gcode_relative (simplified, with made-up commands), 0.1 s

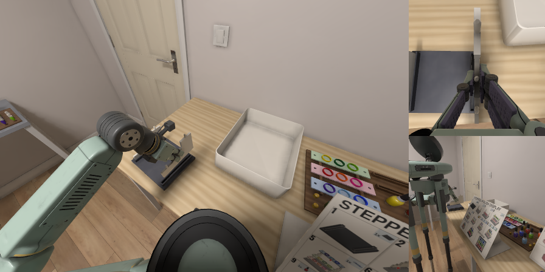R 529 122 930, 39 -27 -88, -57 -82 0, 8. Base. Camera 236 4 1348, 69 3 -73, 5 -100 0

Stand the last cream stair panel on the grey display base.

G91 G1 X-0.3 Y3.7 Z-9.9 A0.0 B0.0 C0.0 S0.5
